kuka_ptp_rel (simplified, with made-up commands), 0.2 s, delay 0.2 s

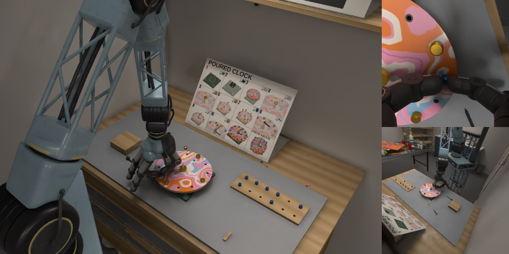R joints -29 34 16 129 -27 20 -111, 422 332 918, 0 1 -100, -100 3 0, 5, tips 0 -15 157, 30 99 175, 0 13 159, -30 99 175. Torso joints 583. Camera 164 -515 1778, 32 74 -59, 92 -39 2

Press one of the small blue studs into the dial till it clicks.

PTP_REL {A1 0.55, A2 -0.61, A3 0.59, A4 0.01, A5 0.31, A6 0.64, A7 -0.35}
GRIP(0.6)
